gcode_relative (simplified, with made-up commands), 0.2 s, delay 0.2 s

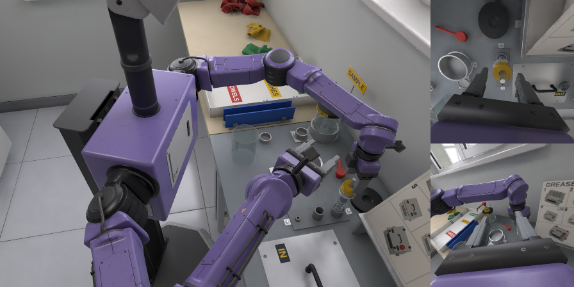R 479 -9 407, 53 83 -20, 84 -55 -4, 56. L 627 102 198, 4 0 -100, 20 -98 0, 60. Base. Camera 346 -527 962, -15 66 -74, 97 23 0

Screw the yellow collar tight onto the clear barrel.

T1 G91 G1 X15.8 Y10.7 Z-45.1 A-0.8 B0.1 C-3.0 S56.0
T2 G91 G1 X-0.4 Y0.2 Z0.3 A-0.1 B0.0 C0.2 S59.9
